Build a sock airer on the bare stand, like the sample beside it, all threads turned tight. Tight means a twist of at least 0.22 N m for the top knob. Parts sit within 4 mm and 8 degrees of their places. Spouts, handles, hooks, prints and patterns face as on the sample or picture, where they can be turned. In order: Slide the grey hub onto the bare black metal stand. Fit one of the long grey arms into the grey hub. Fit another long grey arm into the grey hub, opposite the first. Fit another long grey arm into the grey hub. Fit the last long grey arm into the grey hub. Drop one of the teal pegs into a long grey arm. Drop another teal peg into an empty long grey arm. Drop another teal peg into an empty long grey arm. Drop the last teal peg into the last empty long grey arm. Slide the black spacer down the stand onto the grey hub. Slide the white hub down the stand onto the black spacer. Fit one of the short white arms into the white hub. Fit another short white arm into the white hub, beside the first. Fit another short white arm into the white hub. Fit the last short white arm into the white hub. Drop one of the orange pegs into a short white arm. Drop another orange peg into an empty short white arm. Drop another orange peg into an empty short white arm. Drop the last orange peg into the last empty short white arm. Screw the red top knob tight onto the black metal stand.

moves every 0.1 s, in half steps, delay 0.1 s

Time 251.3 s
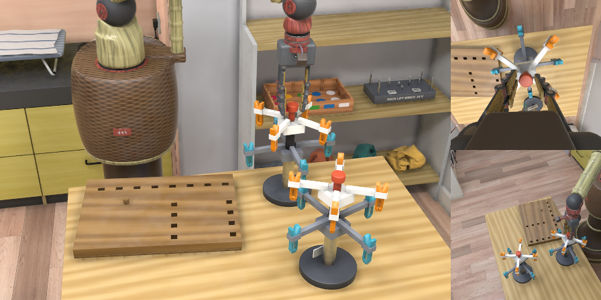C533 R544692611500600500597500522042e468594679

R498496504500476500500
hold
hold
hold
hold
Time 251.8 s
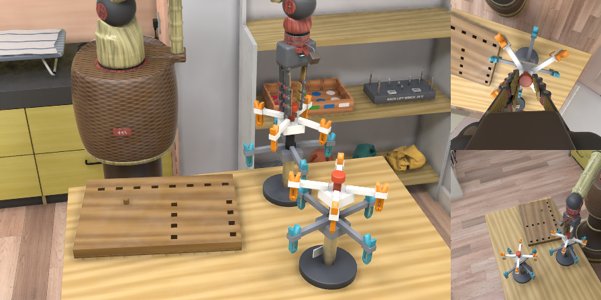C533 R544692611500600500587500549030e468594679

R497496502499546498500
R497496502499592498500
R497496502499608498500
R497496502500610500500
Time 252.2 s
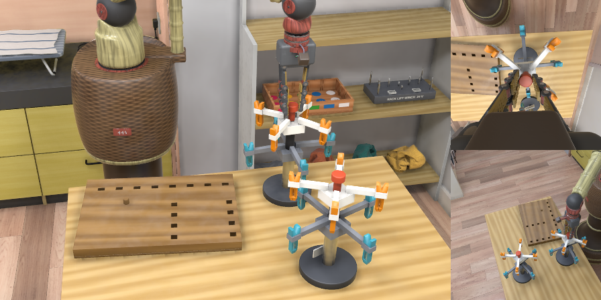C533 R544692611500600500600500509030e468594679

R497496502500612500500
R497496502499610498500
R495496503499610498500
R495496503502610499500
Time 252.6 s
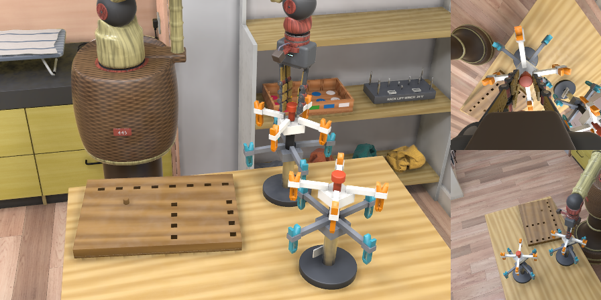C533 R544692611500600499574500433030e468594679

R495496503502610499500
R495496503500610500500
R495496503500612500500
R494496506500612500500
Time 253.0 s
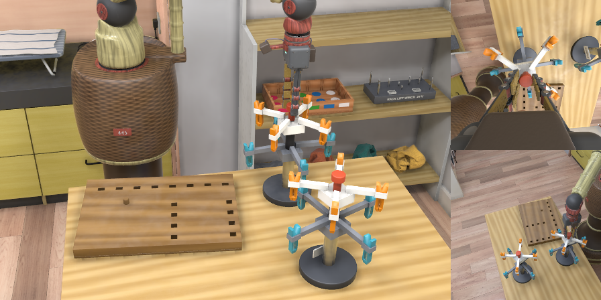C533 R544692611500600500502500400030e468594679

R494498506500610500500
R494498506500610500500
R494498506500610500500
R494498506500610500500
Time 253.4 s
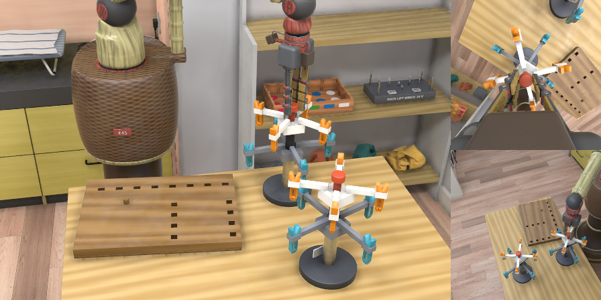C533 R544692611500600500428500431030e468594679

R494498506502610499500
R497498506502610499500
R497498506500612500500
R497498506500612500500
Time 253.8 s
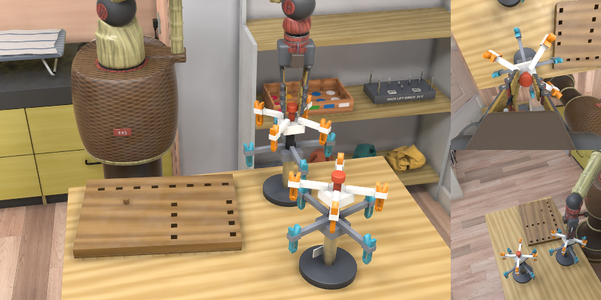C533 R544692611500600500400500506030e468594679

R497498506502610499500
R497498506502610499500
R497498506502610499500
R499498505500610500500
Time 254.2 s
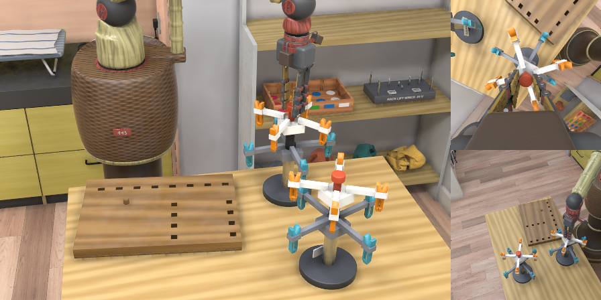C533 R544692611500600500437500578030e468594679

R498498504500610500500
R498498504499610498500
R498498504499610498500
R498498504499604498500
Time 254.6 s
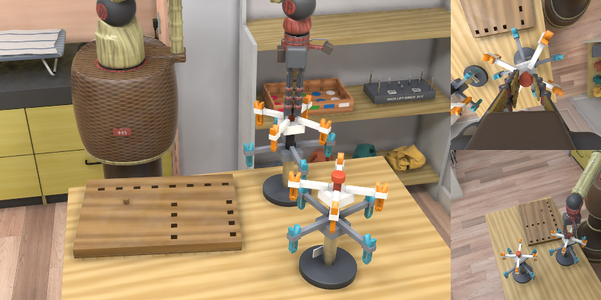C533 R544692611500600500513500599030e468594679

R498498504500566500500
hold
hold
hold
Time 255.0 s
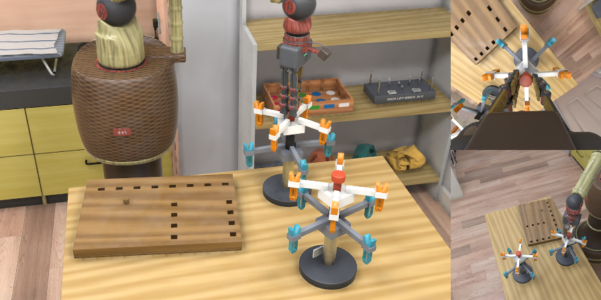C533 R544692611500600500550500586030e468594679

R498498504500500500512
hold
hold
hold
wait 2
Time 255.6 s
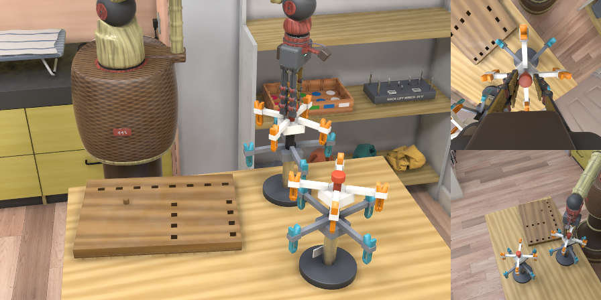C533 R544693611499600500551500586039e468594679

R497494502499476498500
R497496502500432500500
R497496502500400500500
R498496501500390500500
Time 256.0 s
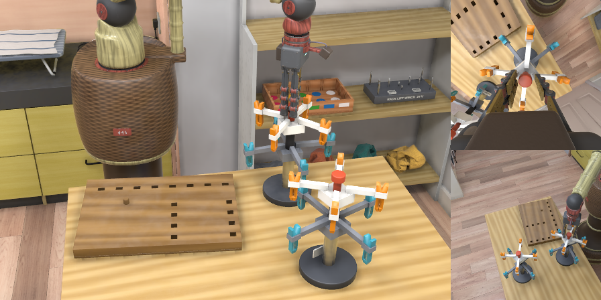C533 R544692611500600500530500596043e468594679

R497494502500390500500
R497496502500390500500
R497496502500390500500
R498496504501390502500
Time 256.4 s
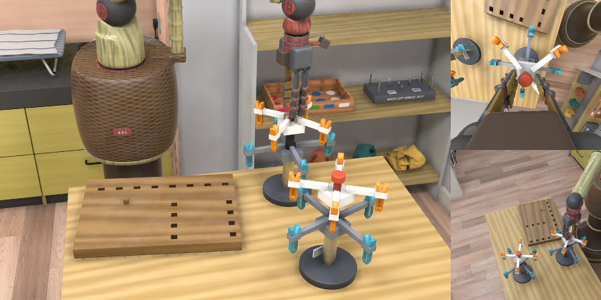C533 R544692611500600500450500587043e468594679

R498496504501390502500
R497496502500390500500
R497496502500390500500
R497494502500390500500
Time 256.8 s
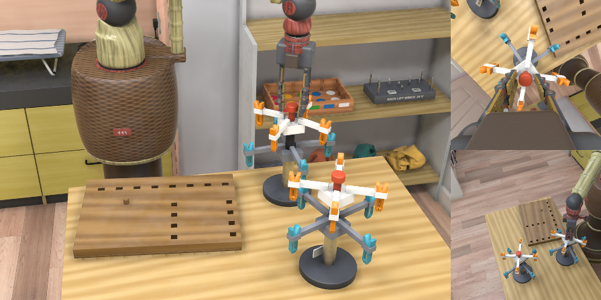C533 R544692611500600500403500523043e468594679

R498496504500390500500
R498496501500390500500
R497496502498390501500
R497496502498390501500
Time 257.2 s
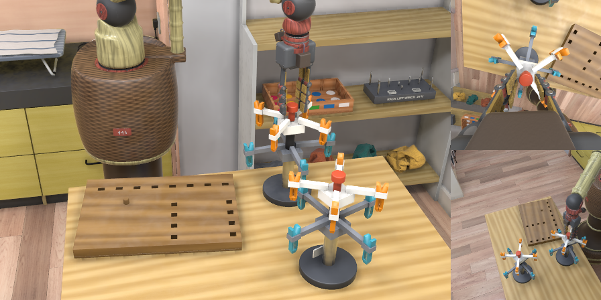C533 R544692611500600500417500444043e468594679

R498496504500388500500
R498496504500388500500
R498496501500390500500
R498496501500390500500
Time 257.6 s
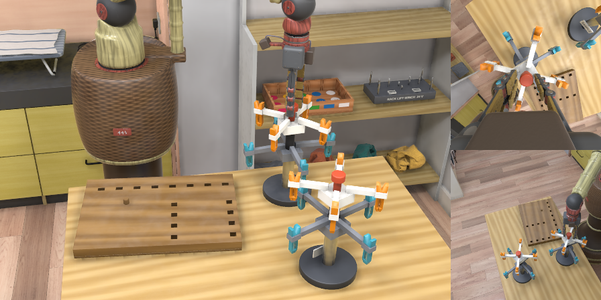C533 R544692611500600500485500401043e468594679

R497496502500390500500
R498494504498390501500
R498494504498390501500
R498496504500390500500
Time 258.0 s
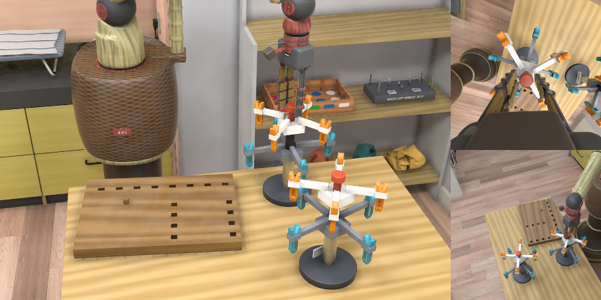C533 R544692611500600500562500422043e468594679

R497496502500390500500
R497496502500390500500
R497496502500390500486
R497496502500390500500
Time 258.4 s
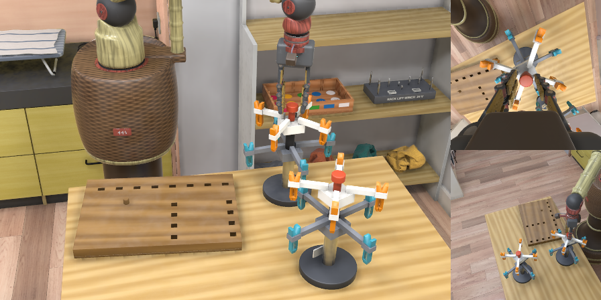C533 R544692611500600500600500492043e468594679

R497496502498414501500
R498496504498458501500
hold
hold
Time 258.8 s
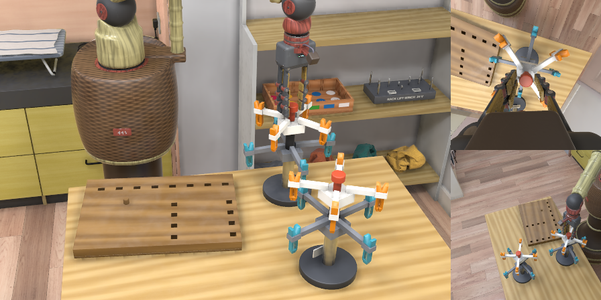C533 R544692611500600500587500549041e468594679

hold
hold
hold
R498496501500546500500
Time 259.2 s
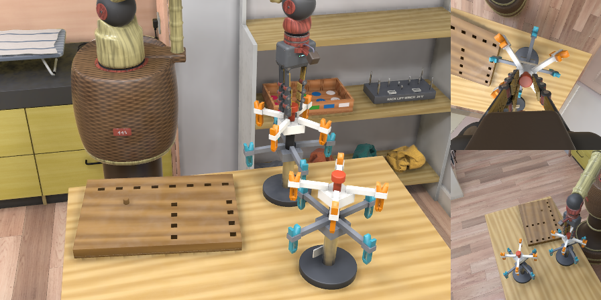C533 R544692611500600500587500549031e468594679

R498496501502590499500
R497496502499608498500
R497496502499610498500
R497496502499612498500
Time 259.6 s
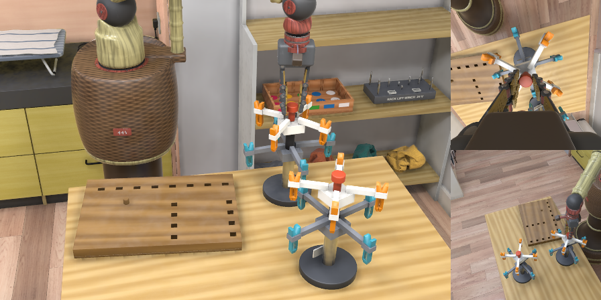C533 R544692611500600500599500489031e468594679

R497496502500612500500
R495496503500610500500
R495496503499610498500
R495496503499610498500
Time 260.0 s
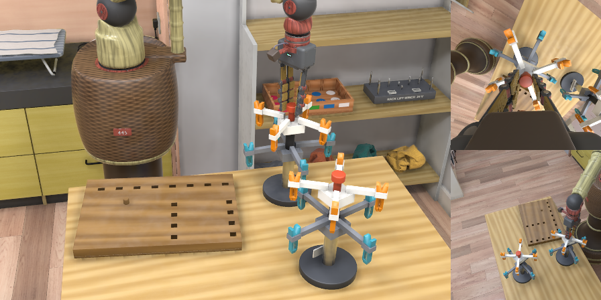C533 R544692611500600500559500419031e468594679

R495496503500610500500
R493496504502610499500
R493496504500610500500
R493496504500610500500
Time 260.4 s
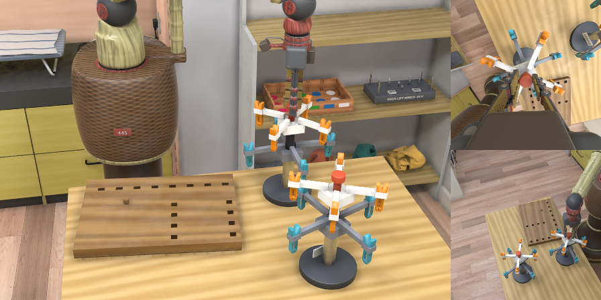C533 R544692611500600500481500402031e468594679

R494498506500610500500
R494498506502612499500
R494498506502612499500
R496498505502610499500
